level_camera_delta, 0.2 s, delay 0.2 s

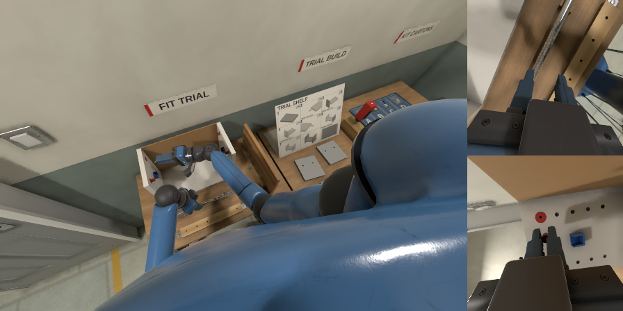R -313 673 370, -98 17 -6, 16 98 9, 11. L -160 784 213, 24 96 15, 65 -4 -76, 34. Base. Camera 891, 0 87 50, 100 0 0

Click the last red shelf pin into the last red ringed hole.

R478502518490501517490 L520534518503521527500 B500500500
